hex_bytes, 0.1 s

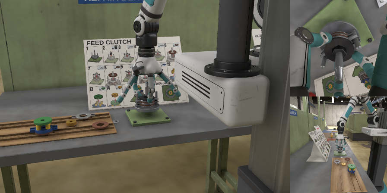R 3 323 1017, 0 100 0, -25 0 97, 52, tips 0 -33 146, 106 -34 136, 20 28 147, -20 27 146, -107 -35 134. Base. Camera 406, 0 30 95, 100 1 0

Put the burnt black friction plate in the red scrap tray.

7FF8017A3800800800C4D8008008007F080180D800800800800800800818808813800800800
